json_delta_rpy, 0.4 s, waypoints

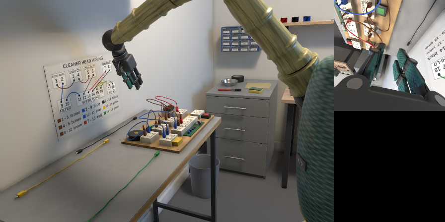R 751 -521 240, -21 -46 -86, 91 -41 -1, 30. Camera 500 701 499, 9 -95 -31, -100 -7 -6

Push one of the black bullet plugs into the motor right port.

{"arm": {"position": {"x": 19.8, "y": -50.5, "z": -15.9}, "rotation": {"roll": -10.2, "pitch": 3.9, "yaw": 1.7}}}
